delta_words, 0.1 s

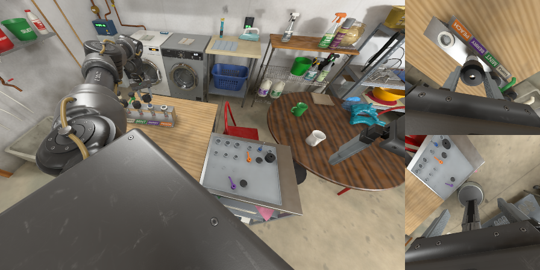R 303 234 81, 0 100 0, 75 0 -67, 110. L -353 533 700, 0 100 0, -93 0 -38, 51. Base. Head 42 53. Camera 1592, 0 80 60, 100 0 0

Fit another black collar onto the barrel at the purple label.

R left 1 up 1 near 1 L down 13 ccw 22 tipright 1 close 6 B500500500
